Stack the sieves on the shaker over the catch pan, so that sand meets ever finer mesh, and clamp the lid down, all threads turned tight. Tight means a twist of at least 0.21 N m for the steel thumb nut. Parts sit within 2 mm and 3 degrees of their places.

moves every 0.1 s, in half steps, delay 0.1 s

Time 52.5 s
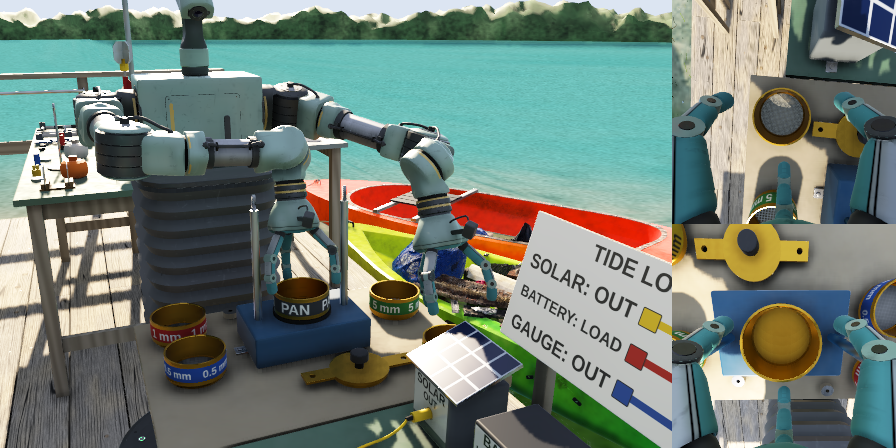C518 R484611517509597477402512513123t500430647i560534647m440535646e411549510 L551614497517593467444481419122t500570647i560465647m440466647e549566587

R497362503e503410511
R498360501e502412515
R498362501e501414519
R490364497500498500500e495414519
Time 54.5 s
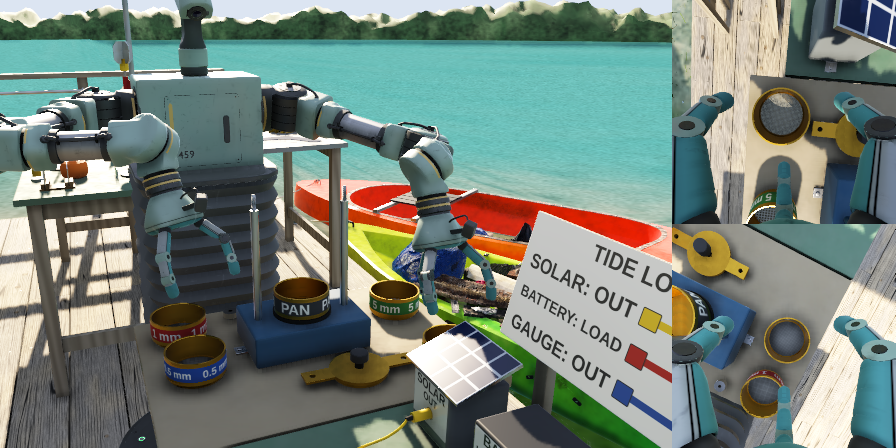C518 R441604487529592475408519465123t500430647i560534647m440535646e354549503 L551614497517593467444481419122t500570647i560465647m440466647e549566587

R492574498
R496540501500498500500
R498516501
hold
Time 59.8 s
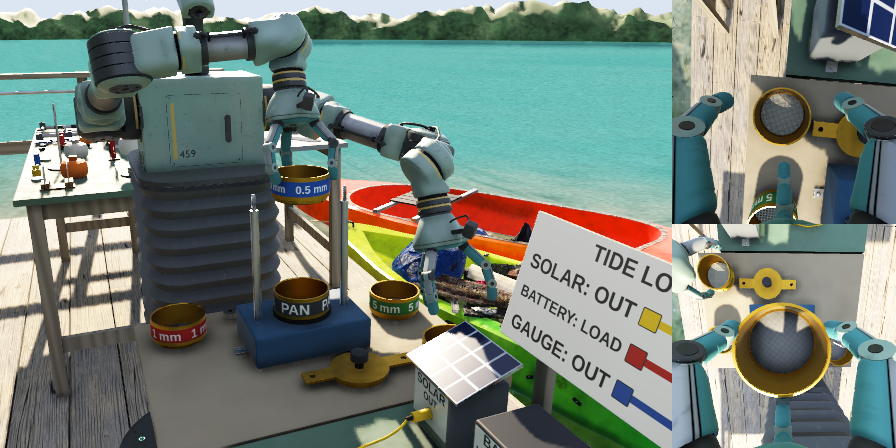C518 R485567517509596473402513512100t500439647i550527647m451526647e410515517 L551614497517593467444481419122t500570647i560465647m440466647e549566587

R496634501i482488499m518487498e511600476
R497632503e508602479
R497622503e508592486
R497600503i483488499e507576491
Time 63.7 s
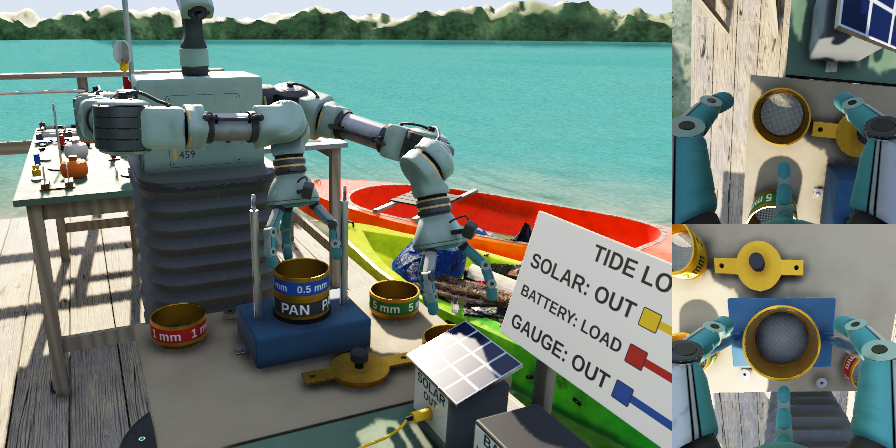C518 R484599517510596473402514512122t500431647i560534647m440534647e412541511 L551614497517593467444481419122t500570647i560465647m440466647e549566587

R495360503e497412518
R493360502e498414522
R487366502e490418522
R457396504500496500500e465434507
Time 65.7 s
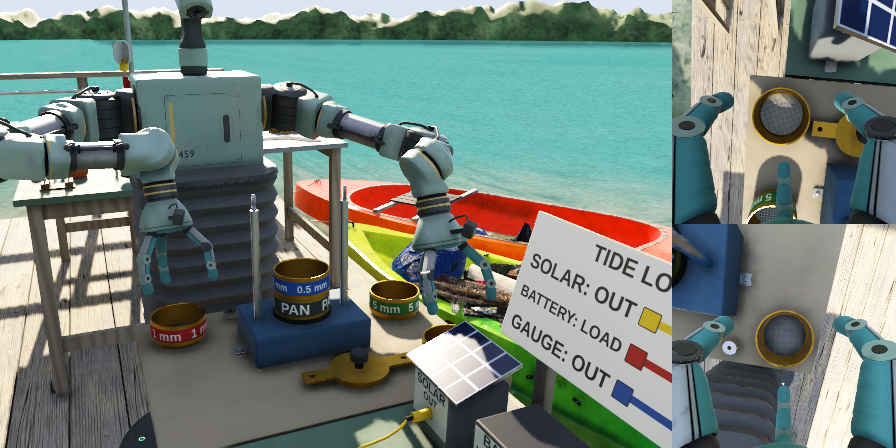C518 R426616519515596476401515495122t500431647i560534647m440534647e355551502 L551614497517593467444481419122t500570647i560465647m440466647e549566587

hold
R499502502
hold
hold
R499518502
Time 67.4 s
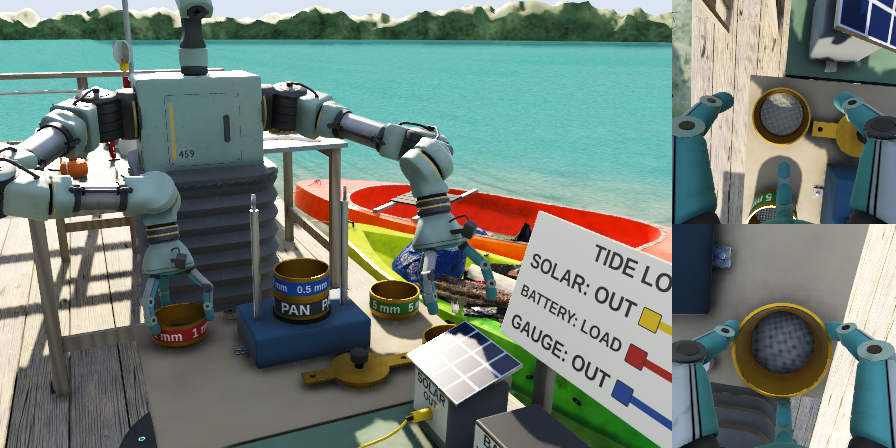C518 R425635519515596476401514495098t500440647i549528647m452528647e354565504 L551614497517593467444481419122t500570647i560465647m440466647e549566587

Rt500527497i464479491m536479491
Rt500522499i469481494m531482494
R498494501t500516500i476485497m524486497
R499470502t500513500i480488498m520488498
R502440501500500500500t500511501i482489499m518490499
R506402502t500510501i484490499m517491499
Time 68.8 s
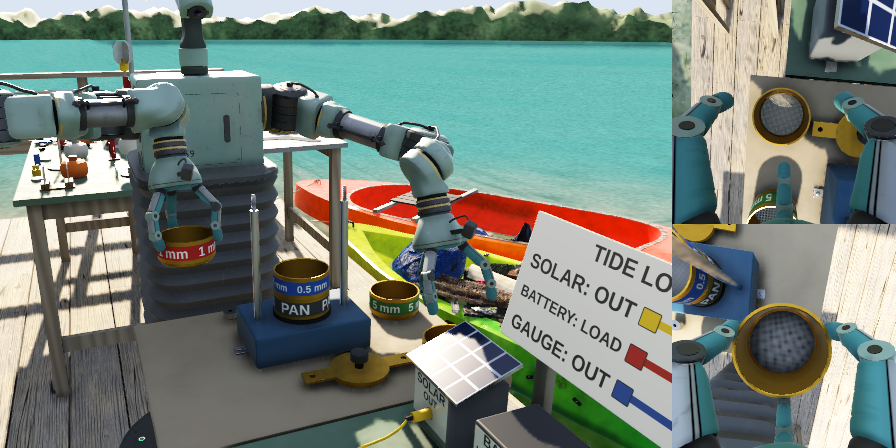C518 R432591519514596475401514499099t500439647i549528647m452528647e362535502 L551614497517593467444481419122t500570647i560465647m440466647e549566587

R554372501500508500500t500514500i480488498m520489498
R565378500500508500500e564424522
R577386499500508500500
R592400499500506500500
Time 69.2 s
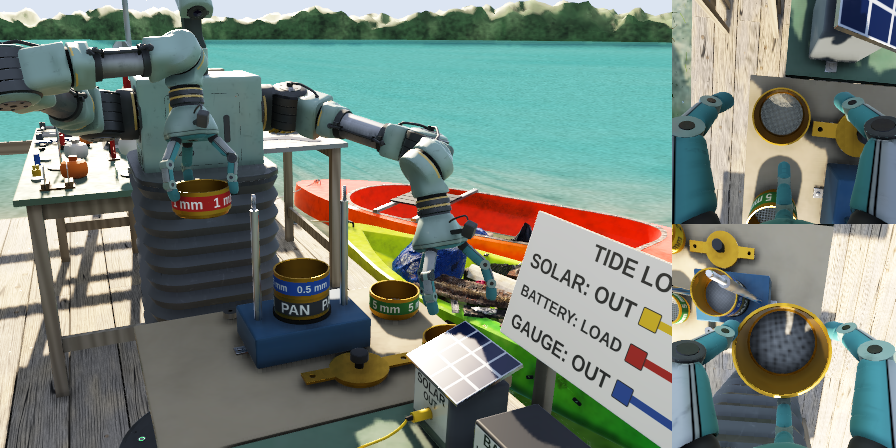C518 R442569519512596475401513504099t500439647i549528647m452528647e371519506 L551614497517593467444481419122t500570647i560465647m440466647e549566587

R605414497500506500500
R618436496500508500500
R624458496500508500500
R626488496500508500500
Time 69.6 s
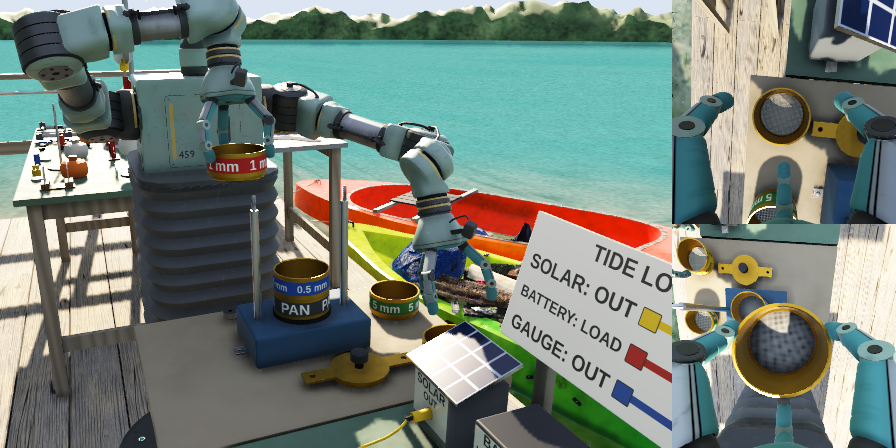C518 R460553518510596475401513508099t500439647i549528647m452528647e387508512 L551614497517593467444481419122t500570647i560465647m440466647e549566587

R620520497
R592562497499504498500
R559600498e561578490
R525624499499502498500e532594474
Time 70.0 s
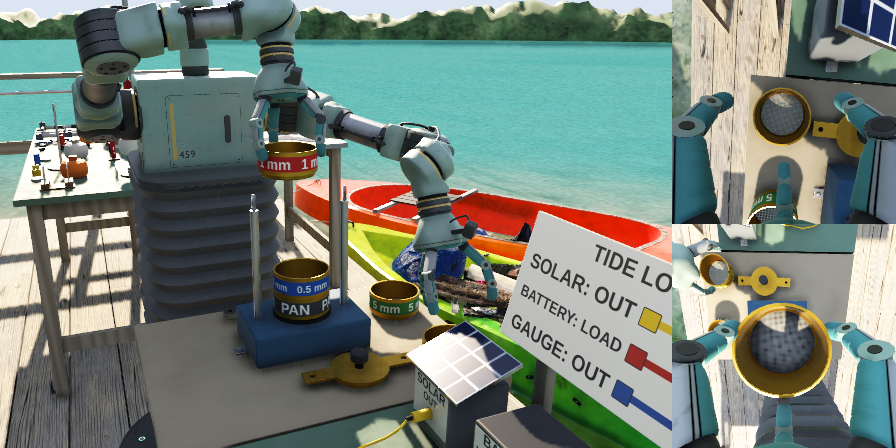C518 R481555517509596475401512512099t500439647i549528647m452528647e407508519 L551614497517593467444481419122t500570647i560465647m440466647e549566587

R506634500e517600469
R498632501e510596472
R495626503
R497602503
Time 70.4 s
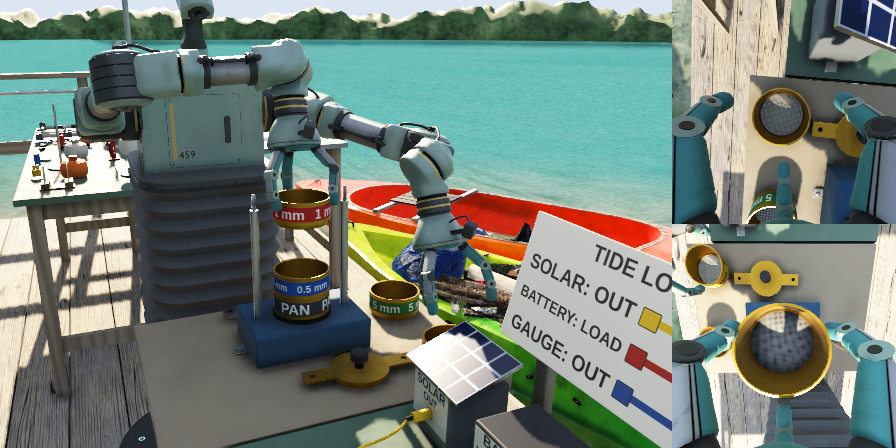C518 R485578517509596475402513513099t500439647i549528647m452528647e411524514 L551614497517593467444481419122t500570647i560465647m440466647e549566587

R497576503
R498542501
hold
hold
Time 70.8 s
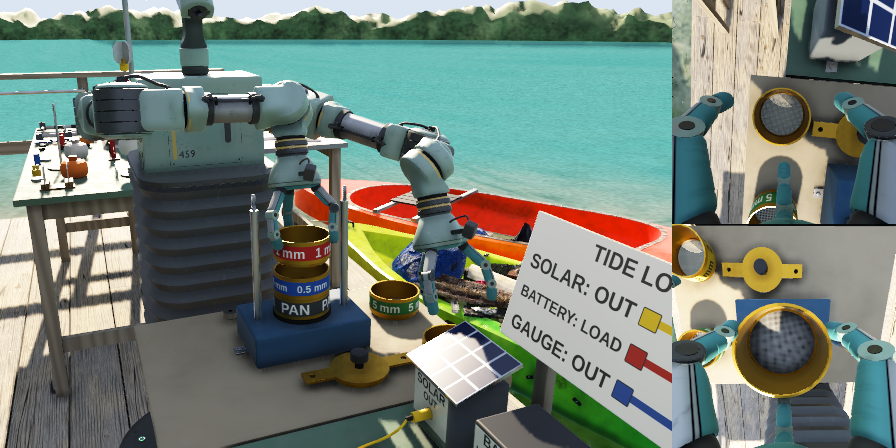C518 R485594517509596475402513513099t500439647i549528647m452528647e412535512 L551614497517593467444481419122t500570647i560465647m440466647e549566587

hold
R496500501 L499512502504500501500
R494506500 L504532501505500504500
R494514500 L506556502507500504500
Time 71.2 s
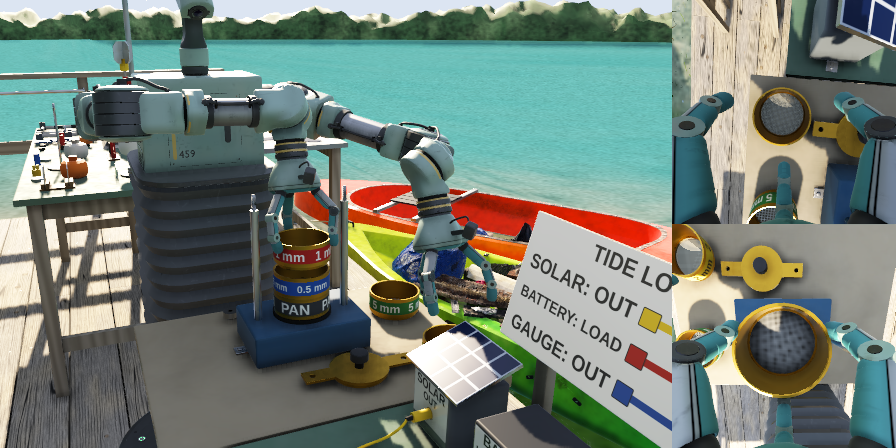C518 R485595517509596475402513512099t500439647i549528647m452528647e412535512 L551616497517593468444482419122t500570647i560465647m440466647e549566587

R496518501 L506568502507500504500
R497518503 L503572503508502502500
R497514503t500510500i485491499m515492499 L499568502t500495500i496502500m503501500
R497510503t500503500i495497500m505497500 L499552502502500501500t500487500i490506500m509505500
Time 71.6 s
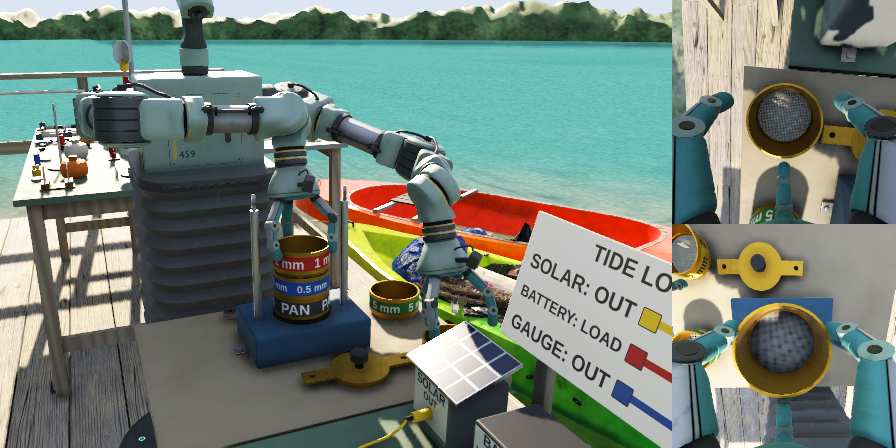C518 R484598517509596475402513512099t500439647i549528647m452528647e412538511 L553628497514595472444484419122t500569647i560465647m441466647e546571585

R498506501t500499500i501500500m499500500 L498536501i490506500m509505500
Rt500498500i502501500m498501500 L498518501i496502500m508505500
Rt500497500i502502500m497502500 Lt500508500m499500500
Rt500496500i503502500m497502500 L497500503500500500500t500493500i481511499m517510499
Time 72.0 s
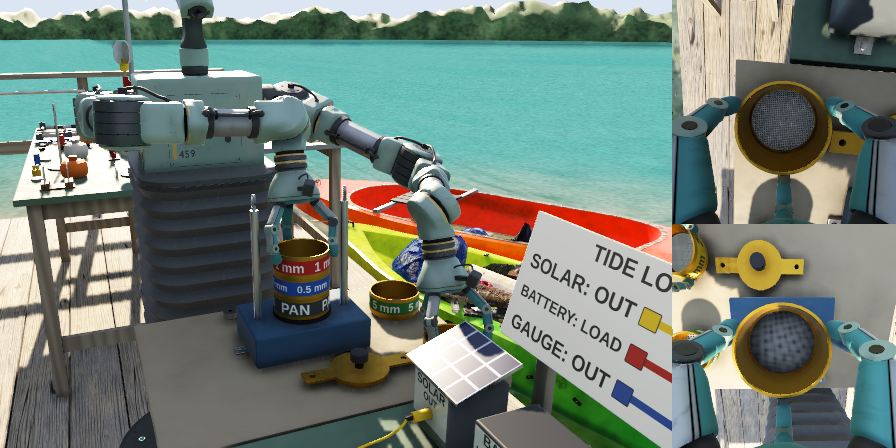C518 R484600517509596475402513512104t500436647i552529647m450529647e412539511 L553634498514595472444484418104t500559647i553470646m448470647e545575585

Rt500492500i508505500m490506500 Lt500475498i462522492m536521493
Rt500495500 Lt500461494i450528483m549528484
Lt500465495i453526485m546524486
Rt500501500 Lt500470497i458523489m541521490
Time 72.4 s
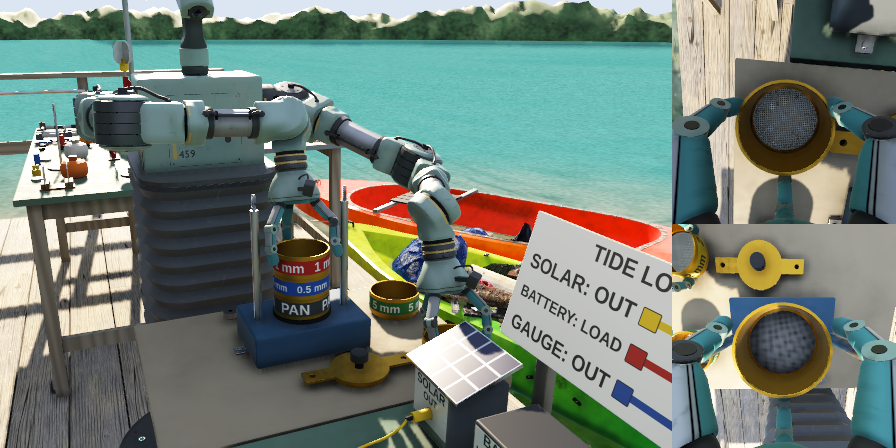C518 R484600517509596475402513512121t500430647i559534647m441534647e412539511 L553635498514595473444485418099t500559647i549472646m451473647e545575585

Lt500475498i464520492m536518492
Lt500480499i469517495m530515495
R498492501 L498492501t500486500i476513498m523511498
R498472501 L498470501t500489501i479511499m520509499
R498444501t500505500i497499500m503499500 L496442501t500490501i481510499m518508499
R497410503t500513500i490495500m509495500 L491406502
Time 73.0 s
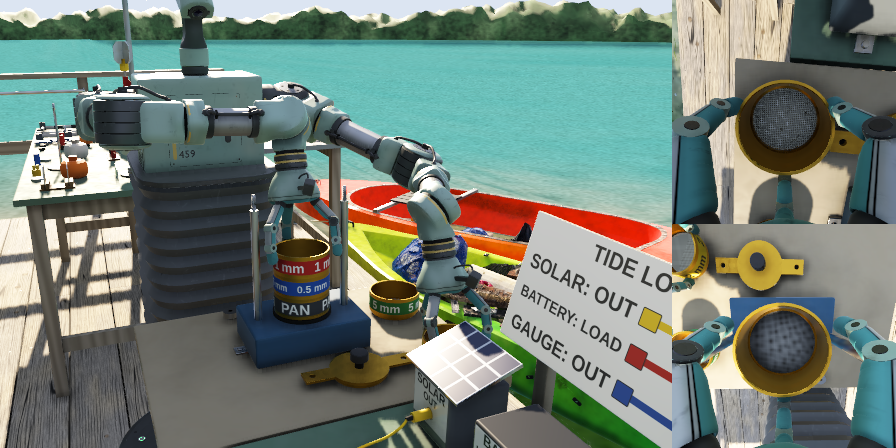C518 R484599517509596475402513512122t500431647i559534647m440535647e412538511 L553634498514595473444485418100t500560647i550472647m450473647e545574585

R495388503i490495500m509495500 L484384506t500487500i478512498m521509498
R495374503i491494500m509494500e497424518 L477372508500502500500t500485500i476513498m524511498
R493370504t500503500i491494500m509494500e496424522 L470370512t500484500i474514497m525512497
R477378514500498500500t500503500i490494500m509494500 L461372512502502501500
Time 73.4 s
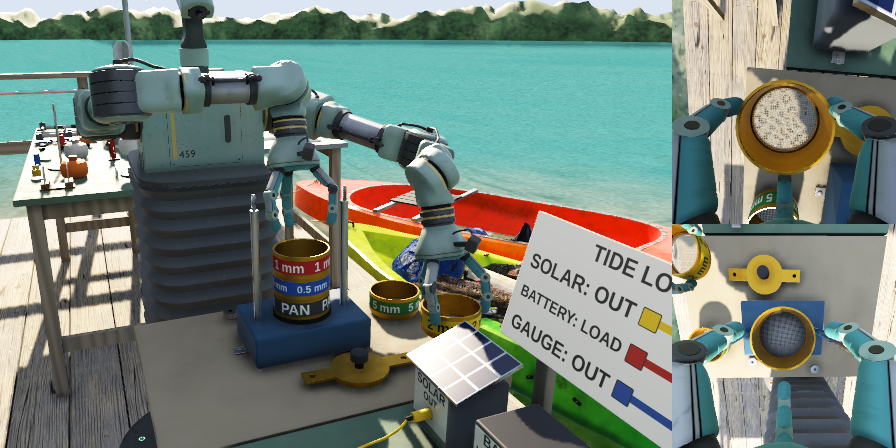C518 R484582517509596474402513512099t500443647i550529647m449530647e411526513 L551616498514595472444484419100t500560647i550472647m450473647e548565585

R457394525502496501500t500505500i490494500m510495500 L456374515502502501500
R430442540504492501500t500507500i490494500m510495500 L449376517502504501500e496436486
R408492553506490502500t500508500i489494500m510494500 L443378519
R401538557505486504500t500509500i489494500m511494500 L434384519500504500500
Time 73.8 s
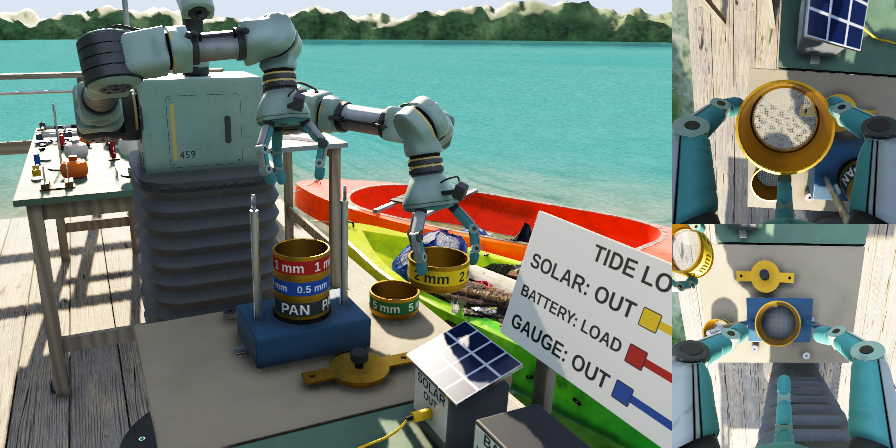C518 R479563521510596475401513510078t500448647i538522647m461523647e406514515 L544595500513595473443485419100t500560647i550472647m450473647e549552584

R403564556507482504500t500512500i494497500m511494500 L427388521
R415582549509478505500t500512500i495497500m505497500 L421396523500504500500
R425594543512476508500t500513500i497498500m504497500 L414402525
R437604538512472508500t500509498i487492496m512493496e467588470 L406410529502504501500
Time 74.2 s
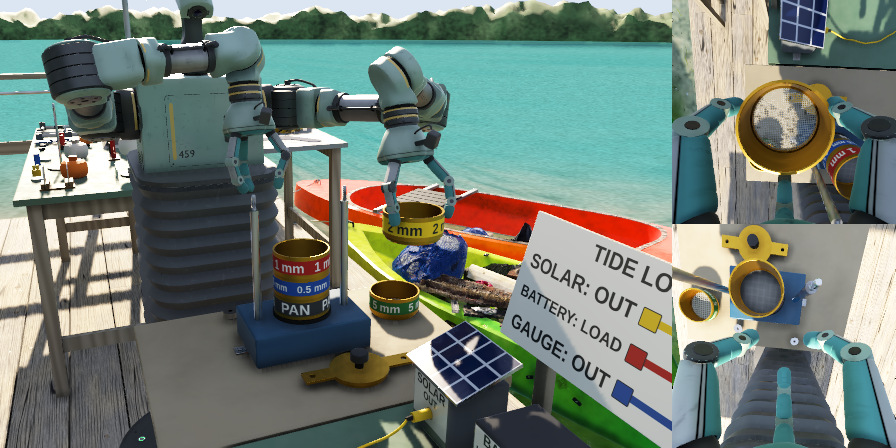C518 R462573530510597480401511501053t500462647i529517647m472516647e395520509 L532575504512595472441485421100t500560647i550472647m450473647e548541583

R445610532514470510500t500503500i498499500m502499500e472594473 L399418532
R456616525514468510500t500501500i501501500m499501500 L393428534502504501500
R463618519514468510500 L386436534m525511497
R472624517512466510500 L382446535500504500500
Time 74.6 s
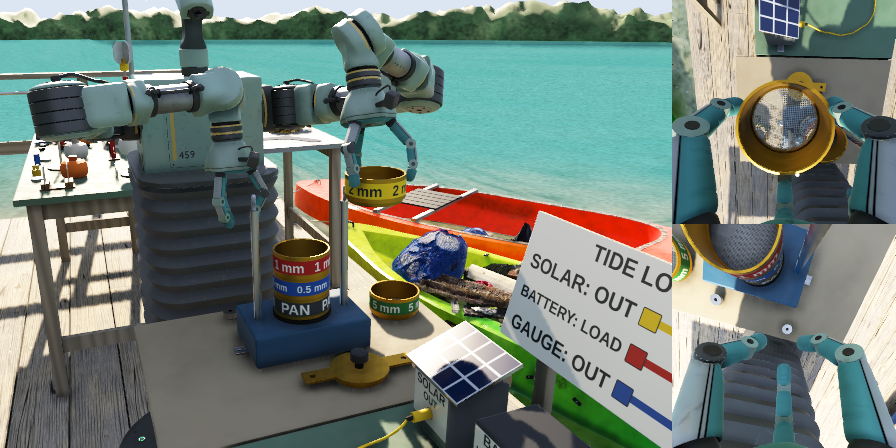C518 R453592536508599489402506484041t500469647i523513646m476514646e390535504 L515561508512595473440485422100t500560647i550472647m450473647e544530579

R477624514512466510500 L379460536e456458465
R483622510509470511500 L384490536
R488614507508476509500 L395524532502502501500
R492594506505484505500 L424568524
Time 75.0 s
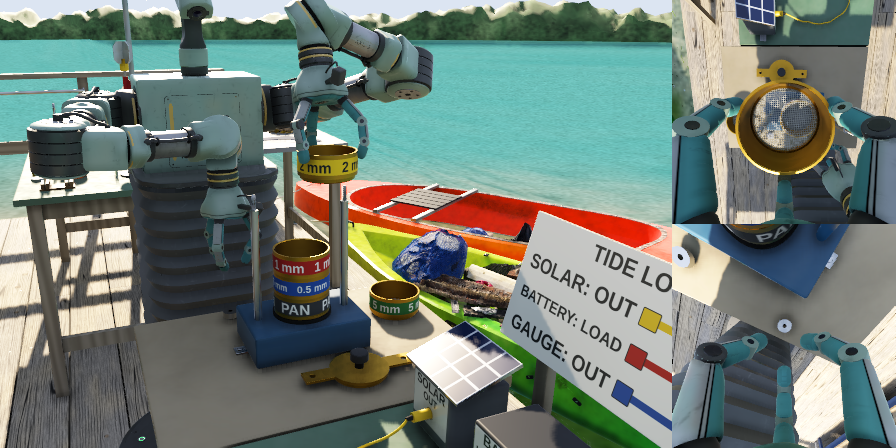C518 R448614538502600498406502465044t500470647i526515646m474515646e388550502 L495554514512595472438485423100t500560647i550472647m450473647e537523574

R497570503 L456600515
R499538502500496500500 L483618508
L495616505
L499594504
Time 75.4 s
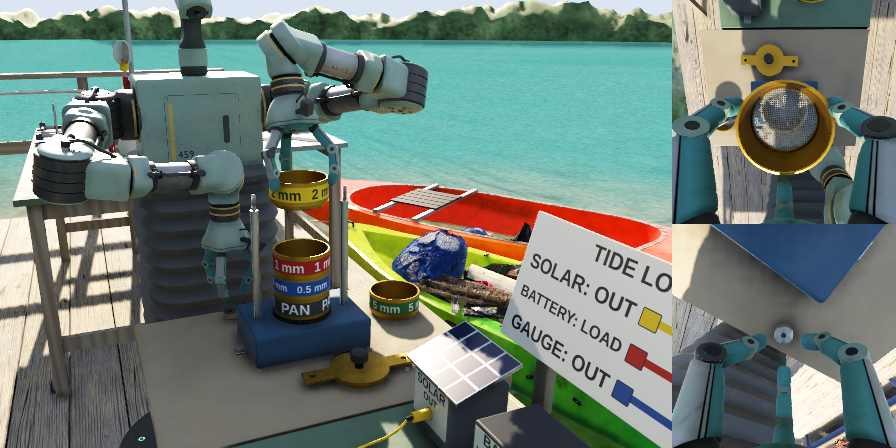C518 R447628539500600500409500458044t500470647i526515646m474515646e388559503 L485569517511596473438486423100t500560647i550472647m450473647e535533569

R497496503500500500500 L497568503
R498496501 L497538503
hold
hold
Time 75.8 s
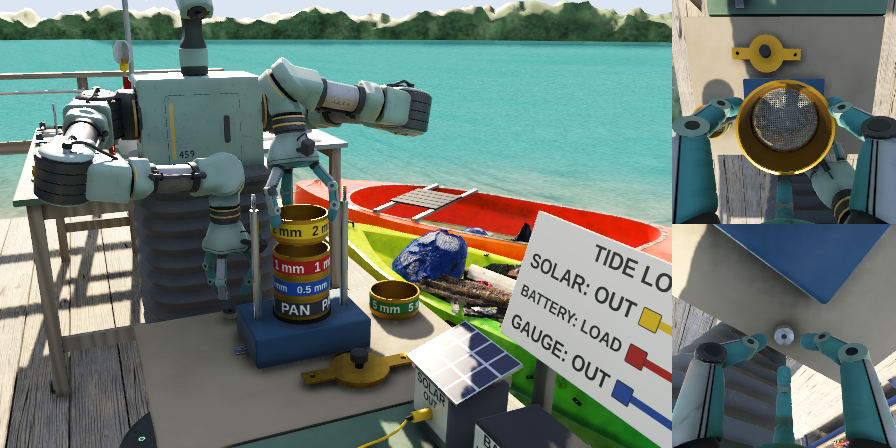C518 R447629539500600500410500457044t500470647i526515646m474515646e388559503 L485584517511596473438486423100t500560647i550472647m450472647e536543568

R499498502
Lm525510497
hold
hold
hold
R499498504
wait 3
L501502502498502499500
L502510501
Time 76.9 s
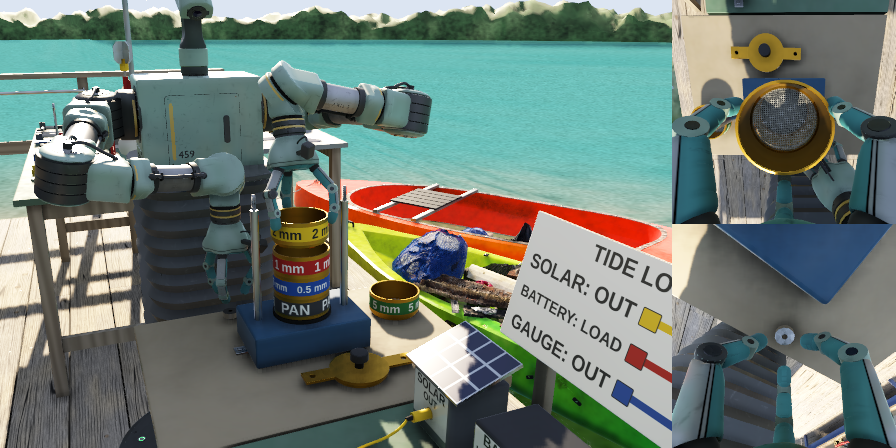C518 R447629539500600500409500458044t500470647i526515646m474515646e388559503 L485584517511596473438486423100t500560647i550472647m450472647e536543568

L501516502
L501518502
L499516502
L499514502t500488500i480510499m519508499
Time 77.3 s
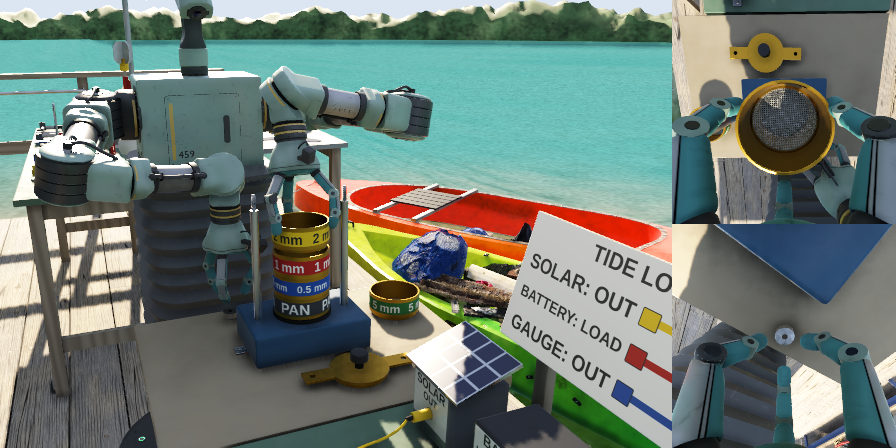C518 R447629539500600500409500458044t500470647i526515646m474515646e388559503 L485587517511595472437485424100t500560647i550472647m450472647e537545569

L498512501t500496500i493503500m507503500
L497508503t500501500i501500500m499500500
Lt500502500i502499500m498499500
Lt500503500i502499500m498498500
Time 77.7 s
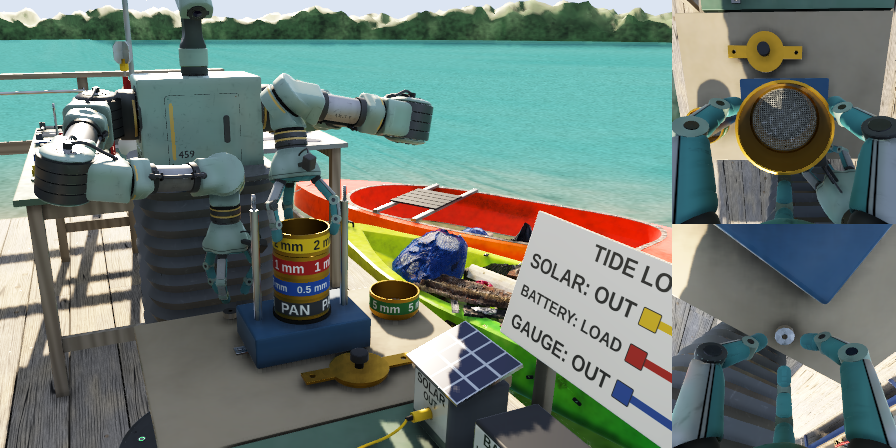C518 R447629539500600500409500458044t500470647i526515646m474515646e388559503 L485590517511595472437485424102t500561647i551471647m449472647e537547569

Lt500504500i503498500m497498500
Lt500509500i508495500m492495500
Lt500506500
hold
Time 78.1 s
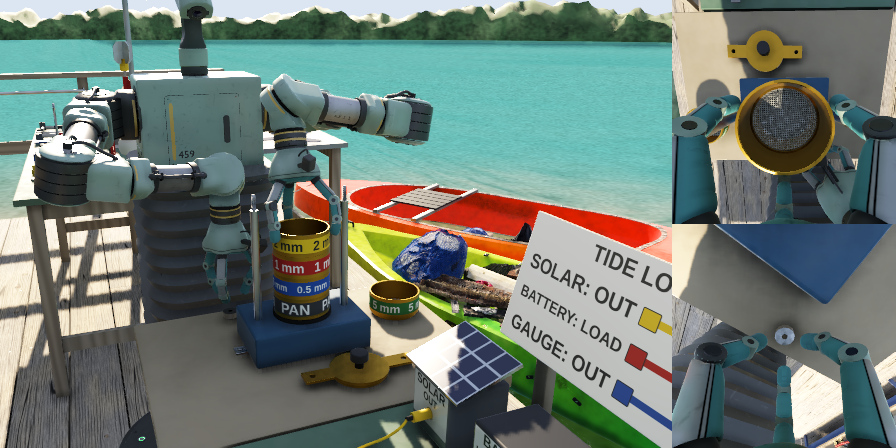C518 R447629539500600500409500458044t500470647i526515646m474515646e388559503 L485590517511595472437485424113t500566647i555469647m445469647e537547569

Lt500500499
hold
Lm499499500
L499494502
L499472502
